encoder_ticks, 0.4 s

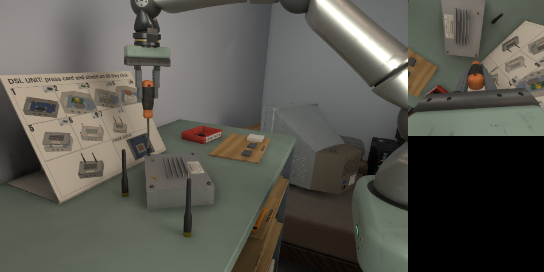R joints 14 44 36 63 -25 79 -121, 671 45 222, 0 0 -100, 65 76 0, 31. Torso joints 475. Base. Camera 228 651 322, 39 -88 -28, -91 -42 4
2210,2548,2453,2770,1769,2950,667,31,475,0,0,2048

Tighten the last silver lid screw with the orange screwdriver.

2178,2534,2380,2783,1820,2926,983,22,474,0,0,2048
